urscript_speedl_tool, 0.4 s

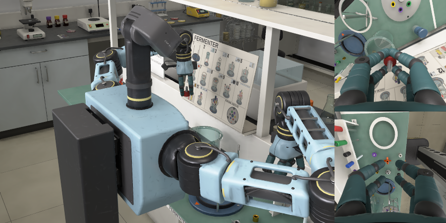R 307 615 933, 0 100 0, -87 0 -50, 19, tips 19 -17 131, 19 18 131, -19 17 131, -19 -17 131. L 77 601 1552, 9 100 -2, 2 2 100, 0, tips 19 4 131, 19 -7 131, -19 -5 131, -19 6 131. Base. Camera 925, 0 41 91, 100 0 0

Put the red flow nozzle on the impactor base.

speedl(in_tool([-0.001, 0.000, 0.000, 0.00, 0.00, 0.00]), a=5) # right
rq_move(212) # right
set_thumb([0.000, 0.000, 0.000]) # right
set_index([0.000, 0.000, 0.000]) # right
set_middle([0.000, 0.000, 0.000]) # right
set_ring([0.000, 0.000, 0.000]) # right
speedl(in_tool([0.172, 0.165, -0.024, 0.00, 0.01, 0.06]), a=5) # left
rq_move(255) # left
set_thumb([0.000, 0.000, 0.000]) # left
set_index([0.000, 0.000, 0.000]) # left
set_middle([0.000, 0.000, 0.000]) # left
set_ring([0.000, 0.000, 0.000]) # left
set_base([0.000, 0.000, 0.000])
